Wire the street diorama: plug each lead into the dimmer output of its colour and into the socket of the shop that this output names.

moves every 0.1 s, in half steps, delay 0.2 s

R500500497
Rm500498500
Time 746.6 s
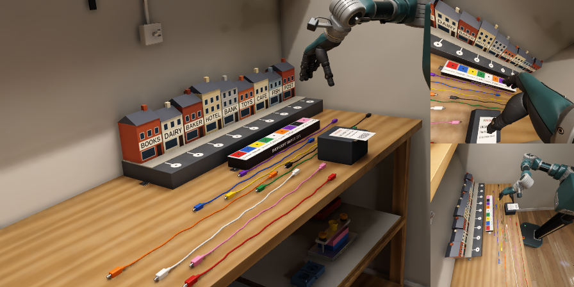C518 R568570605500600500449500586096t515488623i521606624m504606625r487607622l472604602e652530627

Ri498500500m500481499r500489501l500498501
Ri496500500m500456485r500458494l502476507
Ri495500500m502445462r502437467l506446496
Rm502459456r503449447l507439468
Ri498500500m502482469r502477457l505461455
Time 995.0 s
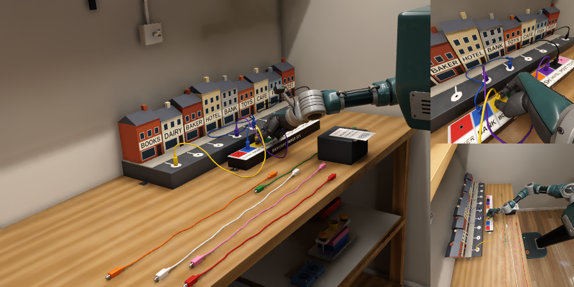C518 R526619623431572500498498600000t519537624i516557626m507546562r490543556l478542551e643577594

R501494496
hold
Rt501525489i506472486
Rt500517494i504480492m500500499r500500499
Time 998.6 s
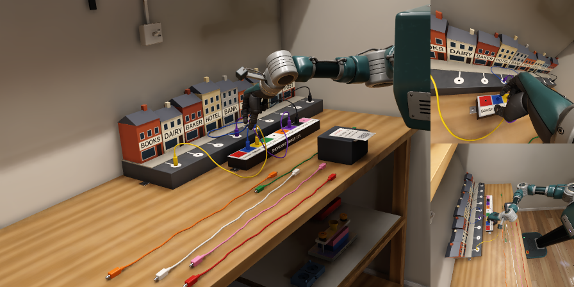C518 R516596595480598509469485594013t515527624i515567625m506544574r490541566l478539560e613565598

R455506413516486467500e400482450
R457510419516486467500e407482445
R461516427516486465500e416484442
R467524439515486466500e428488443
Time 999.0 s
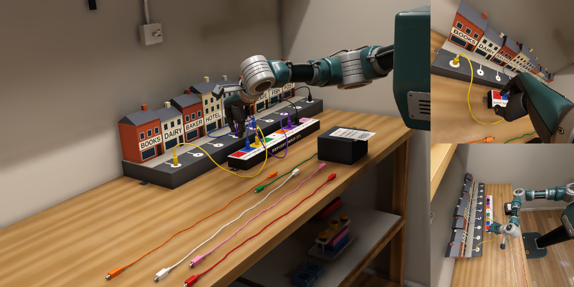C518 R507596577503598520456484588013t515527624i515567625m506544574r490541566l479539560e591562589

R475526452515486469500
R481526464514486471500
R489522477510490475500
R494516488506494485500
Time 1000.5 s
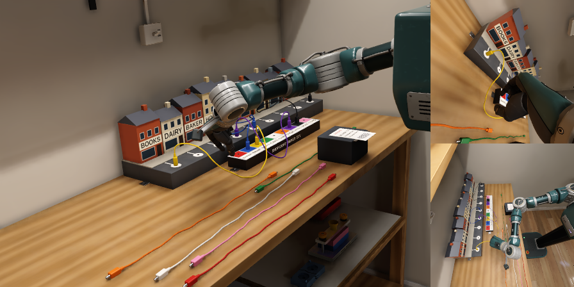C518 R500604564532588536439490578013t515527624i515567625m506544574r490541566l479539560e571559572

B497492500
B492479500
B486465500
B481454500
B479448500
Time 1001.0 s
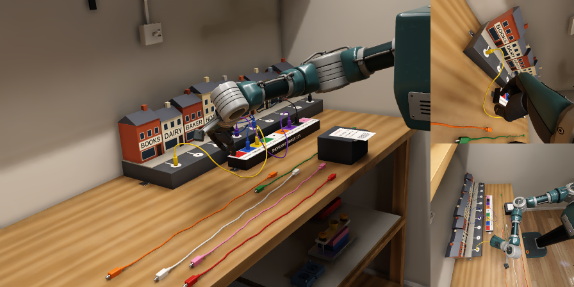C518 R502604565532588536439490578013t515527624i515567625m506544574r490541566l479539560e574559574

B479447500
B481451500
B483459500
B488470500
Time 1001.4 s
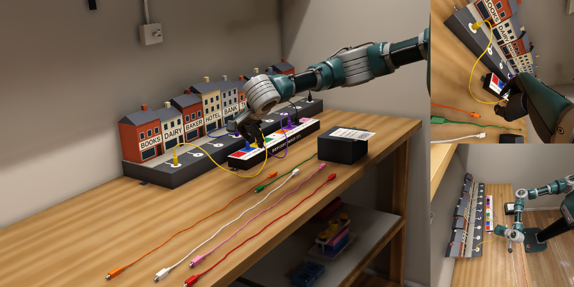C518 R523604577531588536439490578013t515527624i515567625m506544574r490541566l479539560e593559585

B493484500
hold
hold
hold
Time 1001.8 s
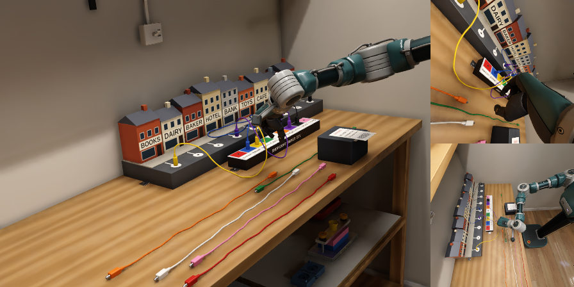C518 R536604584531588536439490578013t515527624i515567625m506544574r490541566l479539560e606559592

hold
hold
hold
hold
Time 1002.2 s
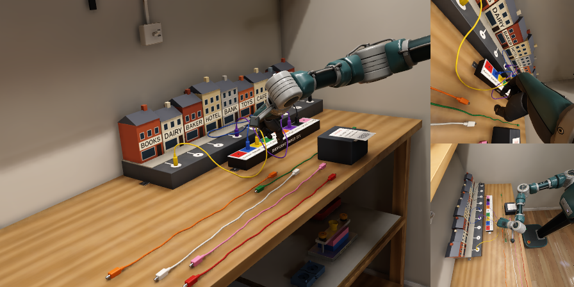C518 R534604583532588536439490578013t515527624i515567625m506544574r490541566l479539560e606559591

hold
R495500489502498494500
R491504479507494487500
R476514455510490480500
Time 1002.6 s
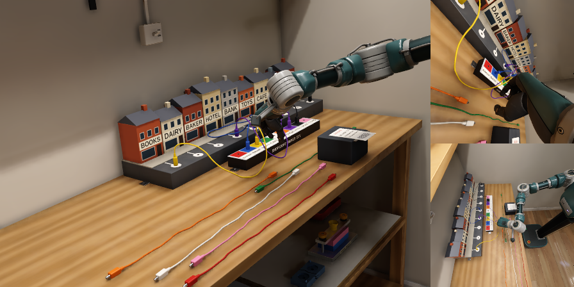C518 R535604584531588536439490578013t515527624i515567625m506544574r490541566l479539560e606559592

R464528437510488475500
R463540431512488474500
R473546441512490477500
R486542465510492483500
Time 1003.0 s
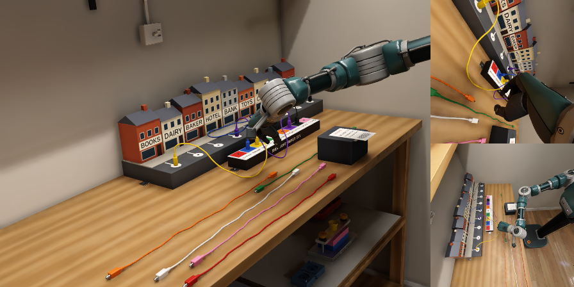C518 R531607576540581542433494574013t515527624i515567625m506544574r490541566l479539560e599559581

R498532486507494487500
R503518500503496492500
hold
hold
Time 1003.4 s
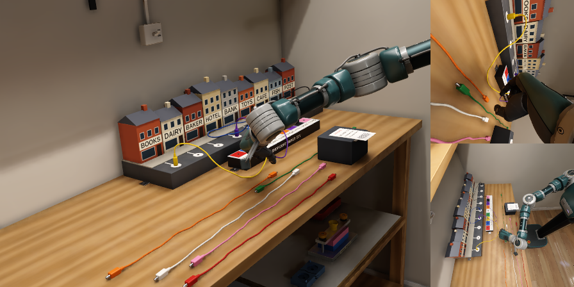C518 R527615569549571550429499570013t515527624i515567625m506544574r490541566l479539560e593562566

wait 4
R503498500
hold
hold
hold
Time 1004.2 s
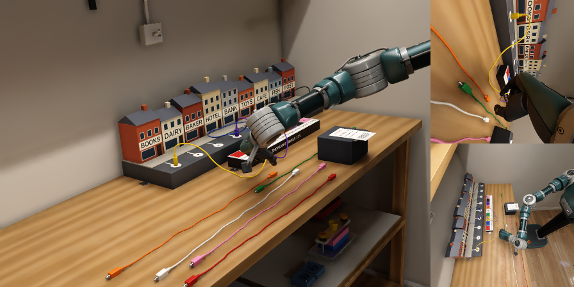C518 R528616569549570551428500569013t515527624i515567625m506544574r490541566l479539560e593562566

R504514508
R507528517
R511538523499502502500
R510536520
R511530515
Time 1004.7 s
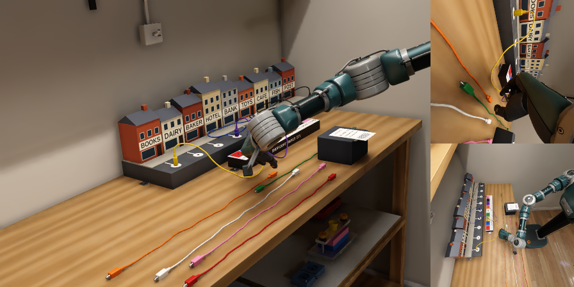C518 R528619571549571551428500569013t515527624i515567625m506544574r490541566l479539560e594563567

R510524510
R510520507
R508520506
R506512505e505516496
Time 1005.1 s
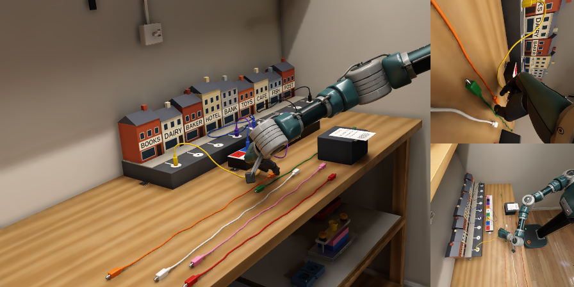C518 R530626574549571550429500570013t515527624i515567625m506544574r490541566l479539560e596567568

hold
hold
hold
Rt501504500i500496500
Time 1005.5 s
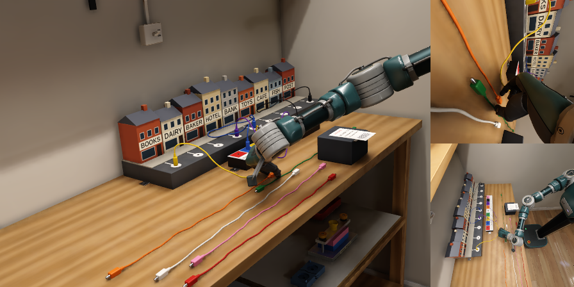C518 R531627575549571550429500570013t514528624i515567625m506544574r490541566l479539560e597569568

hold
Ri500496500
Rt501505500i500496500
Ri500496500
Rt501505500i500495500
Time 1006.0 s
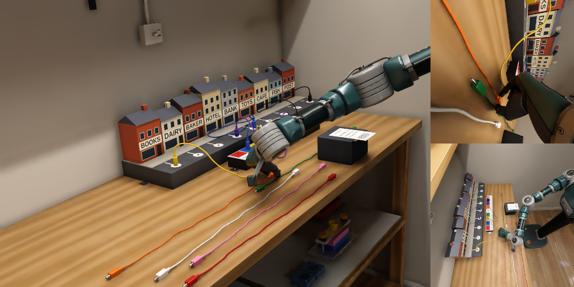C518 R531627575549571550429500570009t514530624i515563625m506544574r490541566l479539560e597569568

Rt502505500i501495500
Rt502505500i501494500
Rt501506500i501493500
Rt501507498i501492498
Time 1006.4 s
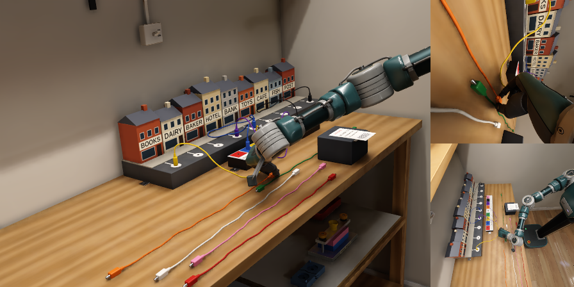C518 R531627575549571550429500570003t514533625i516559626m506544574r490541566l479539560e597569568

Rt503521493i504480492m500500497r500500498l500500498
Rt504532486i506468484r500500497l501500497
Rt505534484i506465482m500500497
Rt506533485m500500497r500500497l501501497
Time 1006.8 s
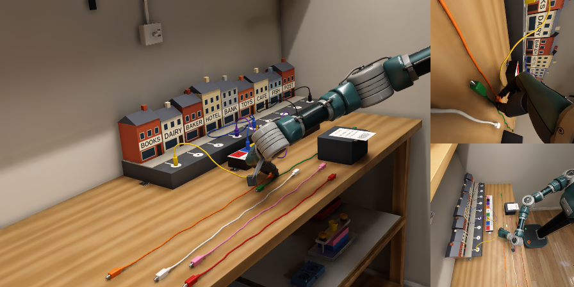C518 R531627576549571551429499570000t514536625i518557627m506544573r490541565l478539559e597569568

Rm500500497r500500497
Rm500500497l500500498
Rm500500497r500500497l500500498
hold
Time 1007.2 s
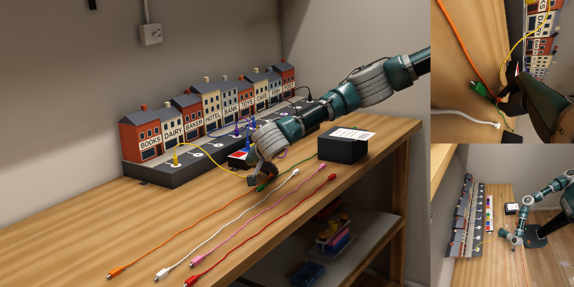C518 R531627575549571551429499570000t509538624i516557627m506544569r490541561l479540555e597569568

Rm500500497r499501497l500501498
hold
Rm500500497l500501498
R501502498t505517494i503482493m500500499l500500499
R501500498t500499500i500499500m500500502r501499501l500499501
Ri499501500m500500502
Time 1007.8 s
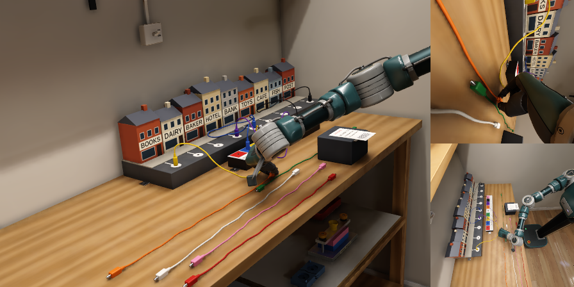C518 R531627575549571551429499570000t509538624i516557627m506544564r490541557l478541552e597569568

R500504500t501499500i499502500
Rt501499500i500503500
Rt501499500i500504500
Rt507508499i501492498m500499508r499500507l501499506
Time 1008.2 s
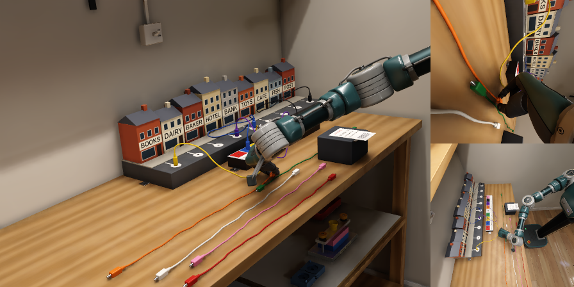C518 R531627575549571551428500570002t509534624i516557626m506544566r491540558l478540553e597569568

R501502498t507520494i503480493m500499506r499500505l501500505
Rt507530488i505470486m500500501r499501501l500501501
R504502498t505532485i506467482m500500497r500500497l501500497
Ri506467482m500500497r500500497l501500498
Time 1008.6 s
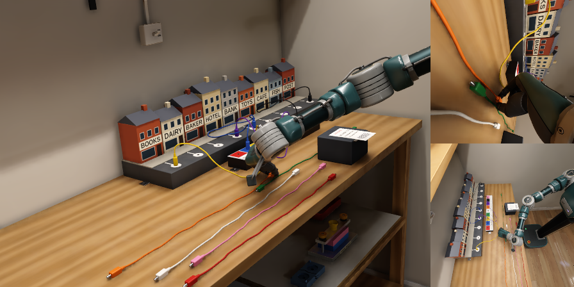C518 R530627576549571551429500570000t512536625i517557626m506543572r490540563l479539558e597569568

Rm500500497r500501497l501501498
R504502495t510529487m500500497r500501497l500501498
Ri506468483m500500497
Rt513528488m500500497r500501497l500500498
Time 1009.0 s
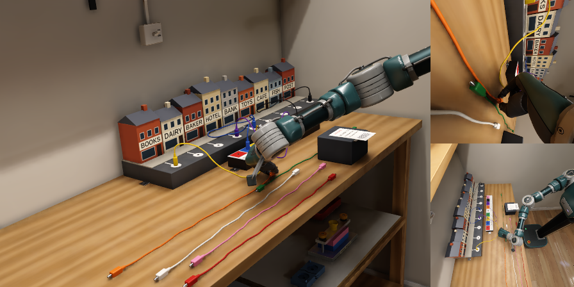C518 R531627576549571551428500570000t506539623i517556626m506543568r490541560l479540554e597569568

hold
hold
R504500498t514529487m500501498r500501499l500501499
R504498498t511522492i504476489m500501499
Rt504508498i501491497
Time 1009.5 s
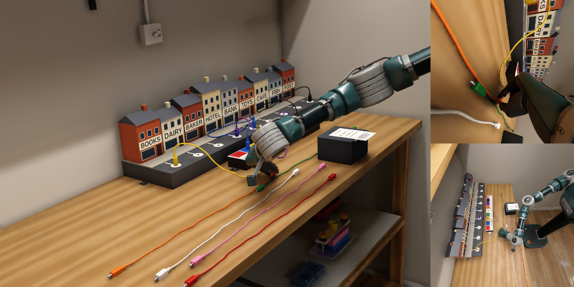C518 R531627575549571551429500570000t505538623i517555626m506543564r490542556l479541552e597569568

Rt500499500i500501500m500499501r500499500l500499501
Rt500499500i500501500
Rt501499500i500502500
Rt501499500i500502500
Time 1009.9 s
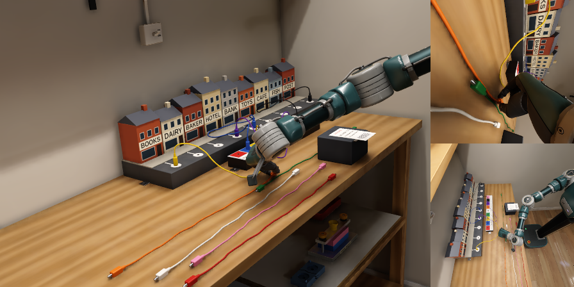C518 R531627575549571550428500570000t505536623i517557626m506544564r490542556l478541552e597569569

Rt502495500i499506499m500500502r500500502l501500501
Rt506489500i498512498m500498503r500499504
Rt507491501i498510499m500500506l501499505
Rt506495501i499505500r500499506
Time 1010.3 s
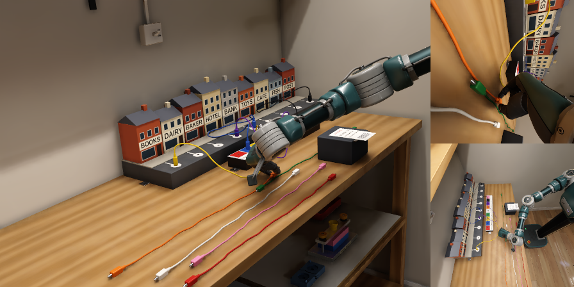C518 R531627575549571550428500570004t506533623i516561626m506543565r490541557l478540552e597569569

R500498497t504499501m500500504l500499503
R493488490m500500502r500500504l500500502
R484474481t502502500i500498500m500501504r500500503l500500503
R484456478t501506499i500496499l500500502
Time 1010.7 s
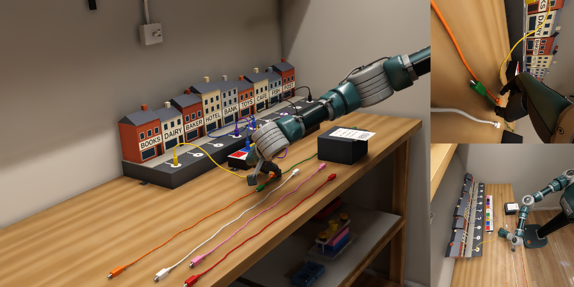C518 R531627575549571550429500570015t514526624i515569625m507542571r490540564l479539557e597569569

R487444481t502515496i502487497m500501500r500500499l500500499
R491438479t500504499i500497499m500500501r499500500l501500500
R494442478t500495501i500503501l500500501
R500474483r500500501
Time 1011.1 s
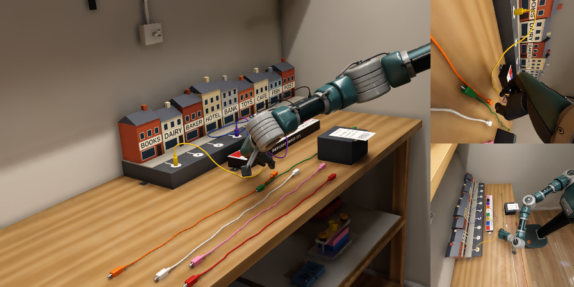C518 R527618571549571550428500570002t516535623i516561624m507544573r490540565l479539558e595565566

R506506495
R509516501
hold
R503500500
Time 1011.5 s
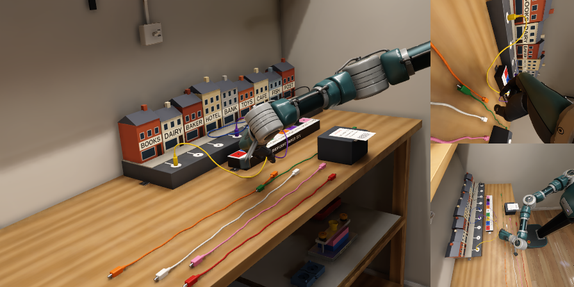C518 R527614569549571550428500570012t515527624i516566625m507543574r490540566l478539560e594563566

hold
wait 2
R508512513500496500500
R516524529502490501500
R523536546502484501500e528514560
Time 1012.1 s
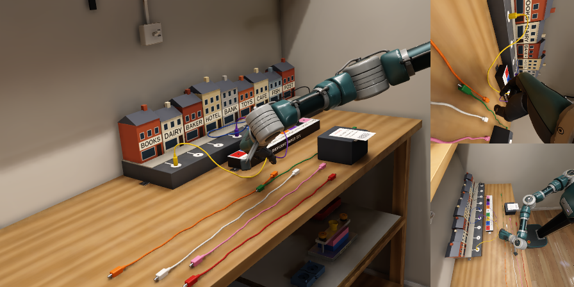C518 R527615569549571550428500570013t515527624i516566625m507543574r490540566l478539560e594563566

R527542552500482500500e533514563
R523540546500484500500
R518532533500488500500
R511528515500492500500e521524512
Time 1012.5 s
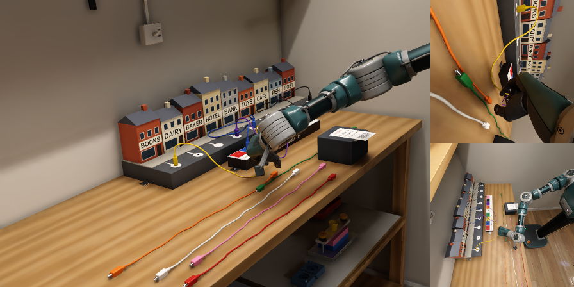C518 R531622579543571556421499561013t515527624i516566625m507543574r490540566l478539560e599566576

R504524505e512528497
R501516498e506520492
hold
R504504495
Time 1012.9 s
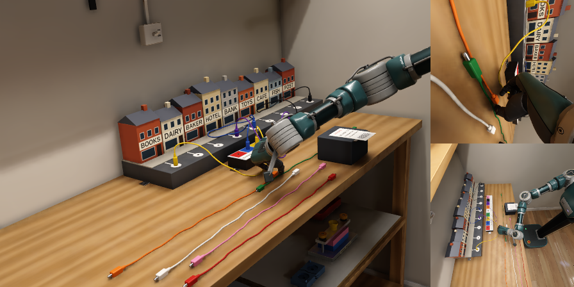C518 R533628582540571558418499558013t514527624i515566625m507543574r490540566l478539560e604571580

R507504490
R507504483t502501500
R505504479t502500500i500499500
R500504476i500498500
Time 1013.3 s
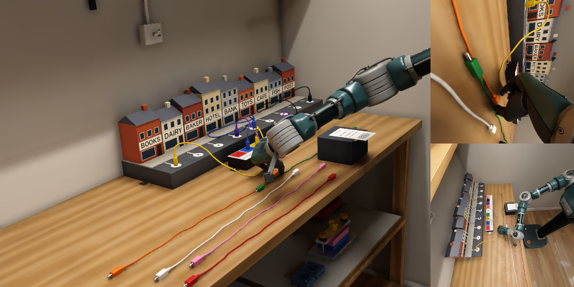C518 R533628581540571558418499558013t514528624i515568625m507543574r490540566l478539560e604572580

R496502475t503499500i500497500
R493502475t503498501
R494504478t504498501i501497500
R496504485i501497500
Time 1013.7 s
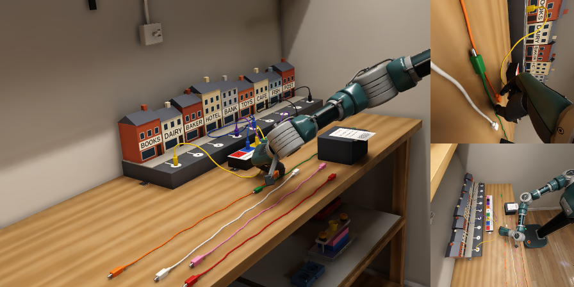C518 R533628578540571558418499558012t514528624i515568626m507543574r490540566l478539560e603572578

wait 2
Rt505499500i501497499
hold
Rt505500500
Rt504503500i501495499
R502502494t502505500i501494500
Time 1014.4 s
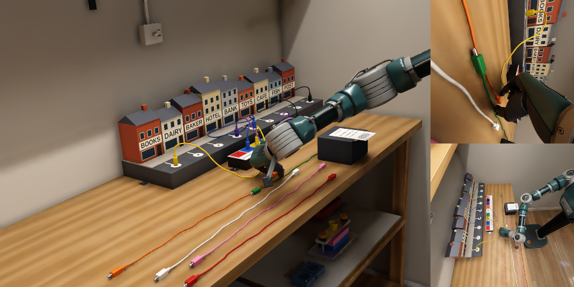C518 R532628576540570558418499558013t514527624i515566625m507543574r490540566l478539560e602572576

Ri501495500
Rt502505500i501494500
Rt501505500i501493500
Rt501505500i501492499
Rt500505500i501490499
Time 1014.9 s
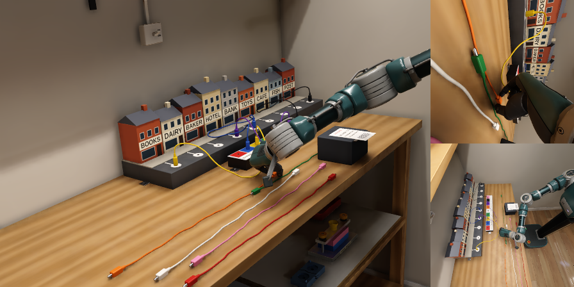C518 R532628576540571558418499557008t514531624i515564626m507543574r490540566l478539560e602572576

Rt500505500i501490499
Rt500505500i501490499
Rt501502499
Rt501506497i502489496m500500498r500500498l501500498
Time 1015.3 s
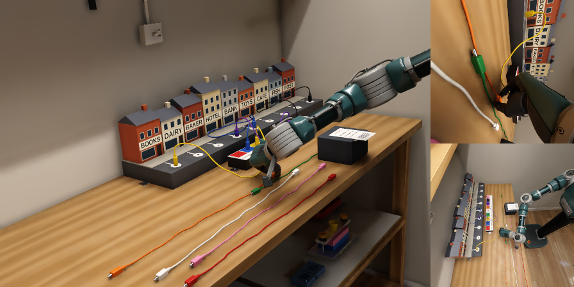C518 R532627576540571558418499557001t515536625i515561627m507543574r490540566l478539560e602572576

Rm500500497r500500497
Rt501509498i502487496m500500497l501500497
Rm500500497r500500497
Rt501513497i503482495m500500497l500500498
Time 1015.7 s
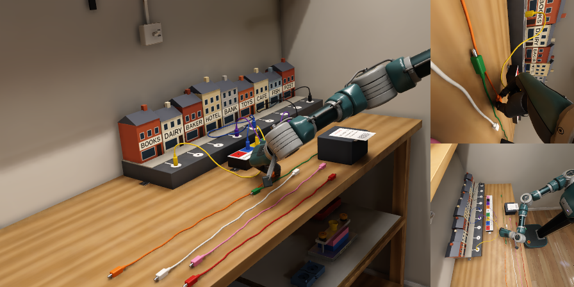C518 R532627576540571558418499557000t515536624i515559627m507543573r490540564l479539558e602572576

Rt503523491i505472489m500500497r500501497l500500498
Rt504532485i507463482m500500497l500500498
Ri507463481m500500497r500500497l501501498
Rm500500497r500501497l501501498
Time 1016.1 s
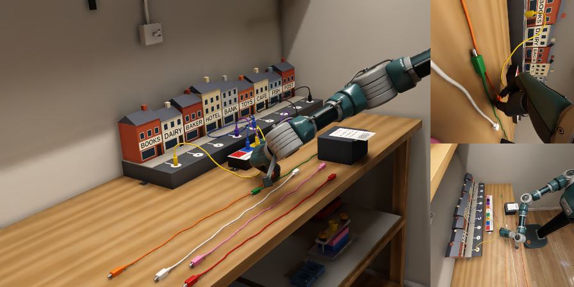C518 R532627576540571558418499557000t515537625i515558627m507543569r490540561l479539556e602572576

Rm500500497l500501498
Rt505531485m500501498
Rm500501498r499501498l500501499
hold
hold
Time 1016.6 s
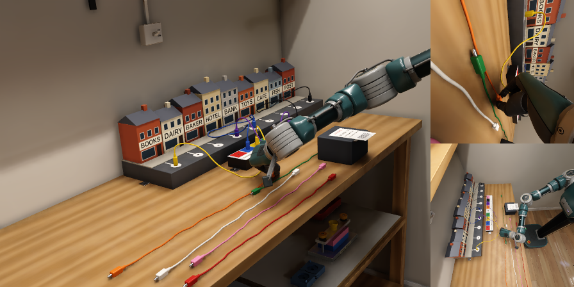C518 R532627576540571558418499557000t514538624i516558627m507544564r491541558l479541552e602572576

R512482494499502502500m500501499r500501499l500501499
R524460488496504505500
R542436479496510512500t505528487i506467484
R562428473494514518500t505524490i505471487e516478546
R570426474494516523500t505527488i506468485e497414562
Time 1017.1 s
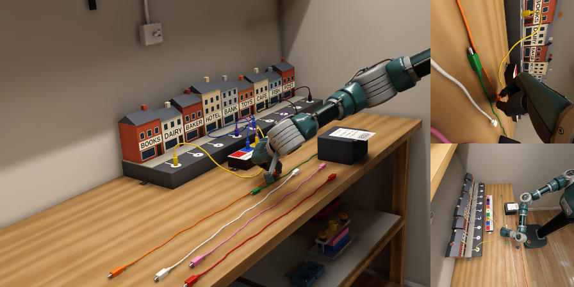C518 R534624574539572557419498558000t514538624i516558627m507545563r490543556l478542551e603572578

R573428484494516523500t505531485i507464482e481356563
R580428499495520524500t505532485e487340555
R586428511494522525500e508360550
R588428525491522526500e528380553
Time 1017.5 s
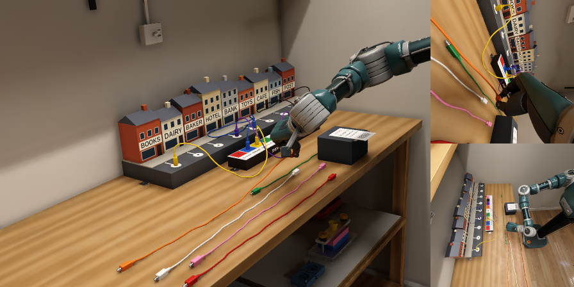C518 R546610570532580551426488566000t515537624i516558627m507545563r490543556l478542551e603556590

R586430538491522526500
R581434552493522527500e560406556
R577440564493522527500e577426561
R572446572493522527500
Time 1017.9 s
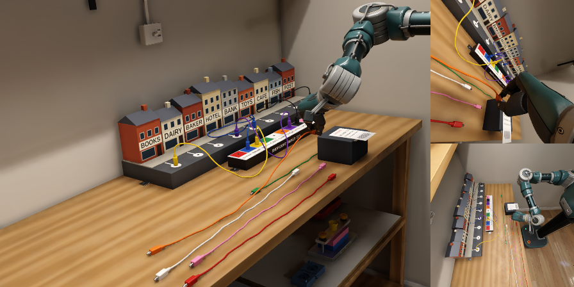C518 R563596574522588543439478576000t515538624i516558627m507545562r490543556l478542551e609532601

R568454577493522527500
R562458585493520527500t505531485i507465482
R557464588494518525500t504523491i505472488e632484556
R552470592494518525500t503515495i503480493r500501499e638488545
